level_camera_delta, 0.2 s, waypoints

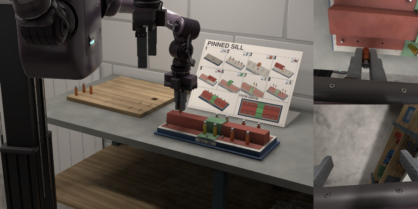R -24 312 1226, 0 100 0, 18 0 98, 110. L 81 633 1761, 0 100 0, 83 0 -55, 11. Base. Camera 746, 0 33 94, 100 1 0

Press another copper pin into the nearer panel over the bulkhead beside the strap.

R500500500500500500500 L522517476500499499489 B500500500
